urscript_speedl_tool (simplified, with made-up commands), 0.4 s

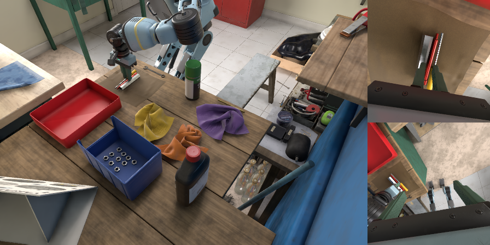R -451 457 1064, 0 100 0, -60 0 80, 110. L -270 719 919, 0 100 0, -83 -1 56, 17. Base. Camera 750, -1 75 66, 100 1 0

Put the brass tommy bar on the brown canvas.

right: speedl(in_tool([0.000, 0.000, 0.000, 0.00, 0.00, 0.00]), a=5)
right: rq_move(0)
left: speedl(in_tool([0.005, -0.040, -0.159, 0.00, 0.00, 0.13]), a=5)
left: rq_move(216)
set_base([0.000, 0.000, 0.000])
